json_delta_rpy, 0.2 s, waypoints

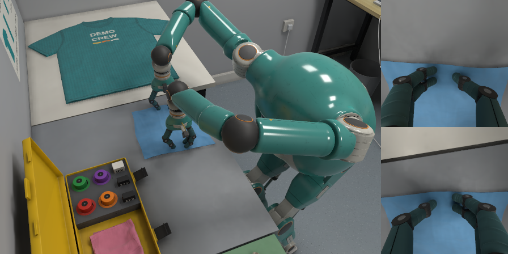R 380 -376 797, 1 0 -100, -97 22 -1, 28, tips 0 -23 146, 12 22 146, -12 22 146. L 423 -161 797, 0 1 -100, 98 -22 0, 29, tips 0 23 145, 12 -22 146, -12 -22 147. Base. Camera 789 584 1689, -35 -63 -70, -88 48 0

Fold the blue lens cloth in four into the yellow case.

{"right": {"position": {"x": 0.5, "y": -0.2, "z": -1.1}, "rotation": {"roll": 0.1, "pitch": -0.1, "yaw": 0.0}, "grip": 0.16, "thumb": {"thumb_x": 0.0, "thumb_y": 5.0, "thumb_z": 0.0}, "index": {"index_x": 0.0, "index_y": -4.0, "index_z": 1.0}, "middle": {"middle_x": 0.0, "middle_y": -4.0, "middle_z": 1.0}}, "left": {"position": {"x": 0.4, "y": 0.0, "z": -1.2}, "rotation": {"roll": 0.0, "pitch": 0.0, "yaw": 0.5}, "grip": 0.15, "thumb": {"thumb_x": 0.0, "thumb_y": -5.0, "thumb_z": 0.0}, "index": {"index_x": 0.0, "index_y": 4.0, "index_z": 0.0}, "middle": {"middle_x": 0.0, "middle_y": 5.0, "middle_z": 0.0}}, "base": {"forward": 0.5, "left": 0.3, "turn_left": 0.0}}
